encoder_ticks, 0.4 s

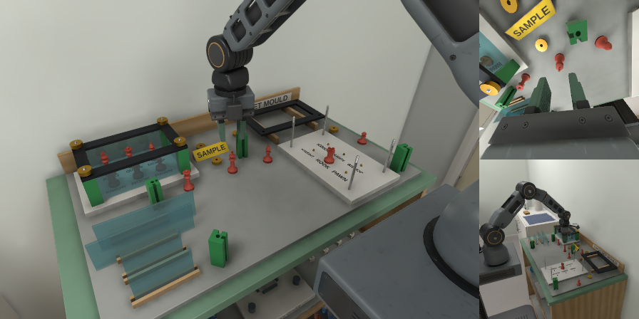R joints -13 42 91 1 46 31, 554 117 127, 1 1 -100, -32 -95 -1, 33. Torso joints 523. Base. Camera 11 418 495, 70 -41 -58, -52 -85 -1
1898,2521,3087,2055,2577,2405,33,523,0,0,2048

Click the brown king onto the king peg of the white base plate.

1897,2548,3091,2053,2545,2538,33,523,0,0,2048
